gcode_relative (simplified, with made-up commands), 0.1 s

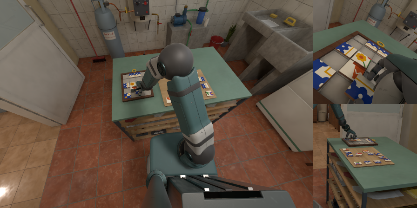R 524 309 37, -6 23 -97, 97 23 0, 28, tips 17 19 108, 16 79 109, 6 45 63. Base. Camera 7 172 723, 50 -1 -87, -2 -100 0

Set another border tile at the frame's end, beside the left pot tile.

G91 G1 X-4.4 Y8.5 Z-1.2 A-0.2 B0.0 C0.8 S13.2
